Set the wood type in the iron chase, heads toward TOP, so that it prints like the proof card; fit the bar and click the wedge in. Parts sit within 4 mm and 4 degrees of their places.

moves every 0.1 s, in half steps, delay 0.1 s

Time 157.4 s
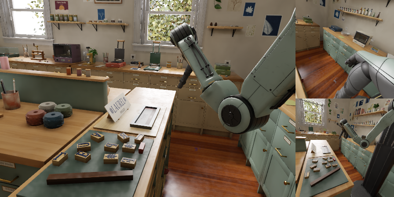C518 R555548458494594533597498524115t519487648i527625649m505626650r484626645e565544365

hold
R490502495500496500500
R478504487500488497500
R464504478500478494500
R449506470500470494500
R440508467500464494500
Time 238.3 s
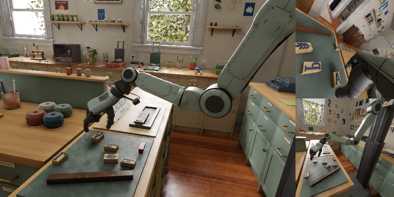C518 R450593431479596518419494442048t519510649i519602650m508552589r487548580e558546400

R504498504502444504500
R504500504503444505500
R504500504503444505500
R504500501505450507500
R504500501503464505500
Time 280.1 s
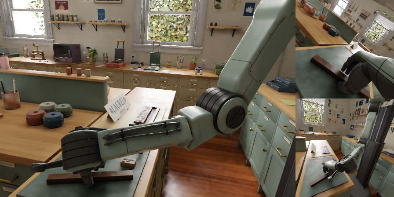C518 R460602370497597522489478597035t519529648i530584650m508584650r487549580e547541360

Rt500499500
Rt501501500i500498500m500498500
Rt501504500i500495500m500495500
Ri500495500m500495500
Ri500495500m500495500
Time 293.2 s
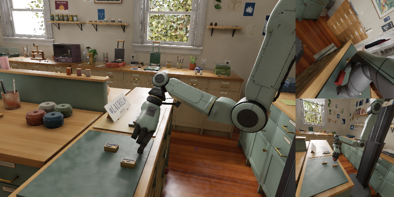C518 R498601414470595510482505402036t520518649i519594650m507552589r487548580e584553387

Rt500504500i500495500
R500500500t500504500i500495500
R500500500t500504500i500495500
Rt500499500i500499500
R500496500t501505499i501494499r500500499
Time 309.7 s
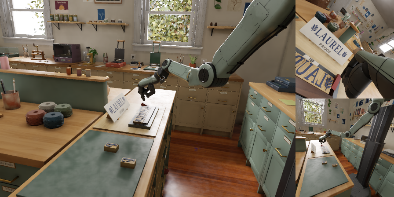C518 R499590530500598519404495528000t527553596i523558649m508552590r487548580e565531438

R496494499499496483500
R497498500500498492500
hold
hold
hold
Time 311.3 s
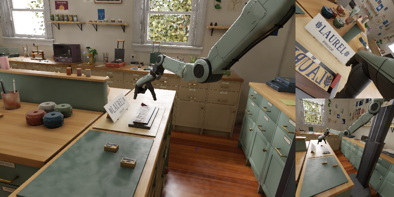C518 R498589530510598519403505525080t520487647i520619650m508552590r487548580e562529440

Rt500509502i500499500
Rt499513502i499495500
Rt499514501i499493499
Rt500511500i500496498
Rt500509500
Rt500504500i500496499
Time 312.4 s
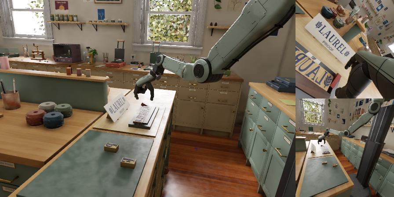C518 R498589530510598519403505525048t519510649i520602650m508552590r487548580e562528440

Rt500501500i500499500m500500499
Rt500503500i500497500
Rt500499500i500502500m500500501
Rr500500501
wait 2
R521500492
R543500485
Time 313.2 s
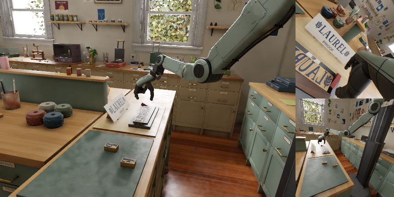C518 R500589529510598519403505525046t519511649i520600650m508553590r487548580e563530439

R557500481
R559502483
R547516486
R528526490
R511526497
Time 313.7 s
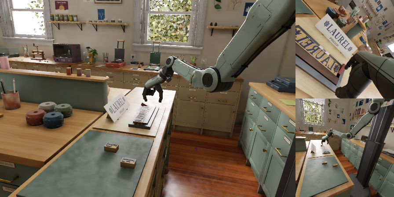C518 R513592525510598519403505525046t519511649i520600650m508553590r487548580e571537432

R500520500
R496510502
R492502500
R489500501
R487498502
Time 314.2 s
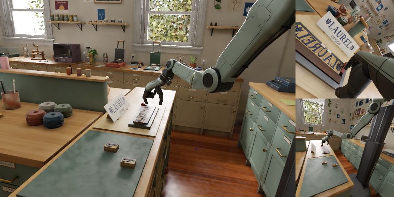C518 R512594526510598519403505525045t519511649i520598650m508553590r487548580e570536433

R486498504i499503500
R486500504i499504500
R486502504i500505500
R486504504i500505501
R486504504i500504501
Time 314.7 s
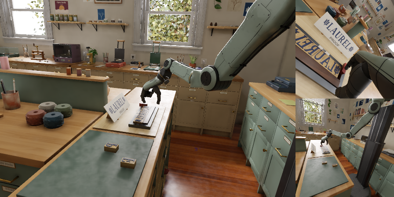C518 R508593526509598519403504525046t519511649i519600650m508553590r487548580e569535434

R487504502i500504500
hold
R497504500
hold
Ri501501500
hold
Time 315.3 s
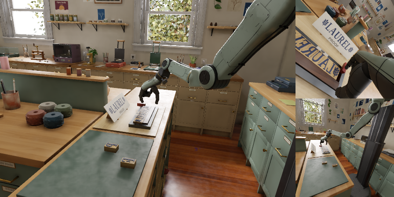C518 R507594527509598519403504525047t519511649i519603650m508553590r487548580e568534435

Ri501500500
Ri501499500
R503502500
R504498498
R500486500i501498501
R489476503
R467480513500504500500i499499500
R450492520
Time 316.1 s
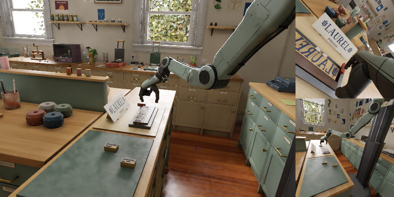C518 R505590527510598519404505526046t519511649i520601651m508553590r487548580e566532437

R447500520501504499500
R453500517501504499500
R472502510
hold
R501502499
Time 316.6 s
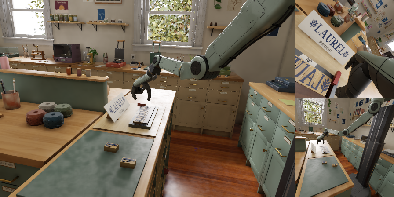C518 R494591532512598518404506529046t519511649i519601650m508553590r487548580e559526442

R500500500
hold
hold
hold
hold
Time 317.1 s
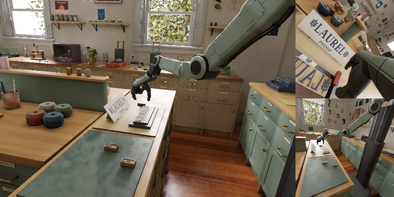C518 R494591532511598519404505529046t519511649i519601650m508553590r487548580e559526442

hold
hold
R501510496t500504500i500497500
R501522493t500505500i500495500
R501526493t500505500
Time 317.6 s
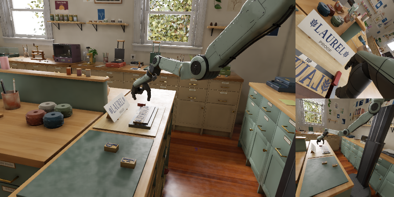C518 R494592531511598519404505529044t519513649i519599650m508553590r487548580e559526441

R500524494t500504500i500495500
R500520497t500504500i500495500
R501514499499500501500t500504500i500495500
R500506500t500504500i500495500
R500502500t500504500i500494500
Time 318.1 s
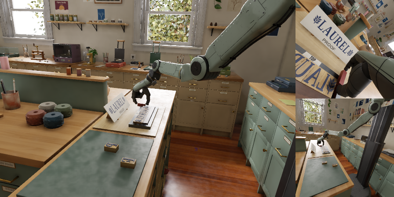C518 R494597530511598518404505529033t519520649i519591650m508552590r487548580e559526441

Rt500504500i500494500
Rt500499500i500499500
Rt501505499i501494499m500500499r500500499
R501498499t501511498i501489498m500500496r500500496
R503486500500498500500t501516497i502485497
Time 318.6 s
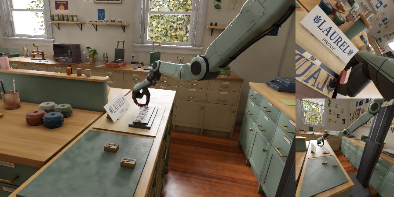C518 R494597530511598518404505529028t519522648i520587650m508552588r487548579e560526441

R507476498501498499500m500500496r500500496
R517478496500494494500t501515498i502484497m500500496r500500497
R529490491498490493500m500500496r500500497
R532496494498490493500m500500496r500500497
R529500494497492492500m500500496r500501497
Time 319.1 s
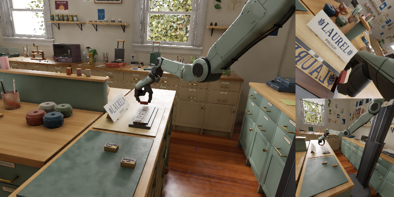C518 R500594529513597519403509523028t519523649i520587650m508553581r487548573e562528440

R518500498t501516497m500500496r500501497
R507504498500498497500
R501504499m500501498r500501497
hold
hold
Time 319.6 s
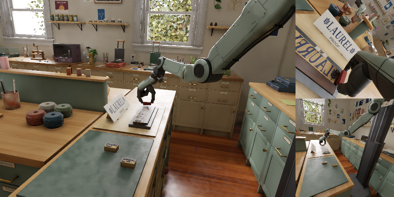C518 R503594528516597518403512520028t519523648i520587650m508554577r487550568e563528440

Rm500501499r500502499
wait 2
R501508499499502501500
R503514497
R505514497
R504510498
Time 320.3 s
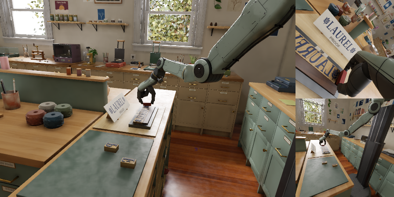C518 R503596528515597517403512521028t519523648i520587650m508554576r487552567e563529440

R501510499
R500508500
R500508500
R500506500
hold
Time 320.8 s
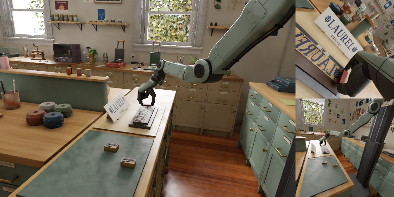C518 R503598528515597517403511521028t519523648i519587650m508554576r487552567e563529440

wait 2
R500504500t500508499i501492499
Rt500501500i500500501
Rt500499500i500501500
R500506500
Rt500499500i500501500
R501504499i500502500
